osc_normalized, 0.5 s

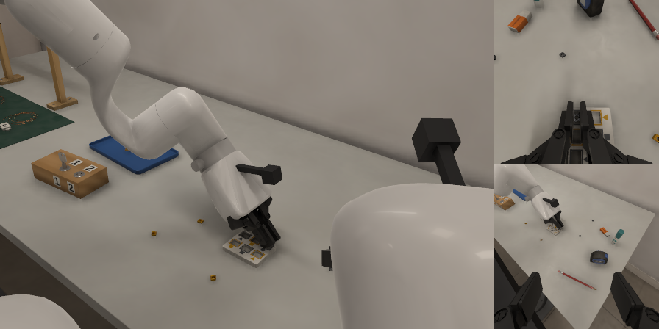R 353 -328 274, 58 56 -59, 70 -72 -1, 89. L 520 -28 38, 7 -70 -71, -99 -10 0, 8. Camera 9 -445 556, 64 58 -50, 68 -73 2

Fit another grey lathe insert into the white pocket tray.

[0.000, 0.000, 0.000, 0.000, 0.000, 0.000, -1.00, 0.000, 0.000, 0.000, 0.000, 0.000, 0.000, 0.47]
